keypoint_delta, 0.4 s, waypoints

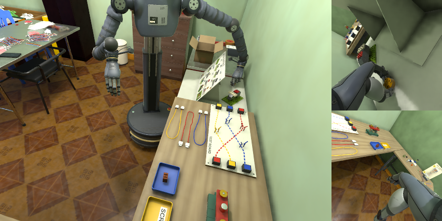R -225 584 822, 0 100 0, 18 0 -98, 96, tips 15 -12 123, 21 106 124, 4 106 125, -13 107 122, -28 104 102. L 643 825 1309, 16 99 -1, 56 -9 82, 25, tips 15 -28 124, 24 -68 126, 6 -66 125, -10 -40 60, -21 -40 54. Base. Camera 845, 4 67 74, 100 -7 0

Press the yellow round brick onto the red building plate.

R500500500 L500461499491502489508500513t501484496i498510498m500507498r500499497l500499498 B500500500
